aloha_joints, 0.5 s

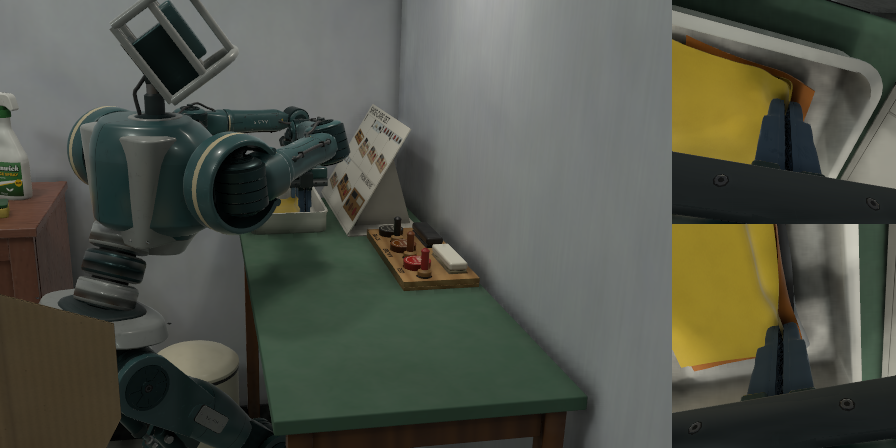R joints 96 -12 -103 49 102 -83 5, 518 103 37, 2 -1 -100, 82 -58 2, 2. L joints 91 24 -93 42 -88 89 -107, 633 263 37, 0 1 -100, 82 -57 0, 2. Torso joints 254. Base. Camera -784 -1276 584, 69 67 -29, 70 -71 1
[1.584, 0.414, -1.629, 0.726, -1.528, 1.547, -1.866, 0.02, 1.672, -0.212, -1.791, 0.857, 1.788, -1.451, 0.090, 0.02, 0.254, 0.000, 0.000, 0.000]

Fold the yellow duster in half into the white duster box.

[1.585, 0.414, -1.629, 0.727, -1.529, 1.547, -1.866, 0.17, 1.672, -0.212, -1.791, 0.857, 1.788, -1.451, 0.090, 0.17, 0.254, 0.000, 0.000, 0.000]
